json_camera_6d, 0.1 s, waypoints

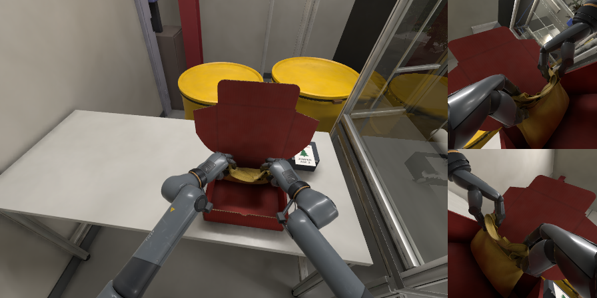R 146 82 690, -25 10 96, -30 -95 2, 2, tips 16 38 123, 24 56 124, 6 58 124, -13 52 121. L 22 71 703, 44 19 88, -50 86 6, 3, tips 16 -37 123, 24 -57 125, 6 -57 125, -13 -51 121. Base. Head 7 46. Camera 669, 0 -70 -72
{"right": {"position": [0.146, 0.082, 0.690], "rotation": [-0.919, 0.287, -0.271, -0.305, -0.952, 0.024], "gripper": 0.002, "thumb": [0.016, 0.038, 0.123], "index": [0.024, 0.056, 0.124], "middle": [0.006, 0.058, 0.124], "ring": [-0.013, 0.052, 0.121]}, "left": {"position": [0.022, 0.071, 0.703], "rotation": [0.744, 0.469, -0.476, -0.504, 0.861, 0.061], "gripper": 0.003, "thumb": [0.016, -0.037, 0.123], "index": [0.024, -0.057, 0.125], "middle": [0.006, -0.057, 0.125], "ring": [-0.013, -0.051, 0.121]}, "base": [0.000, 0.000, 0.000], "head": [0.119, 0.800]}

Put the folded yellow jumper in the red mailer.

{"right": {"position": [0.144, 0.093, 0.688], "rotation": [-0.919, 0.286, -0.273, -0.310, -0.949, 0.051], "gripper": 0.000, "thumb": [0.019, 0.056, 0.115], "index": [0.023, 0.045, 0.120], "middle": [0.006, 0.053, 0.122], "ring": [-0.013, 0.052, 0.121]}, "left": {"position": [0.021, 0.082, 0.702], "rotation": [0.744, 0.471, -0.474, -0.516, 0.856, 0.040], "gripper": 0.000, "thumb": [0.019, -0.056, 0.116], "index": [0.023, -0.045, 0.120], "middle": [0.006, -0.050, 0.122], "ring": [-0.013, -0.051, 0.121]}, "base": [0.000, 0.000, 0.001], "head": [0.112, 0.801]}
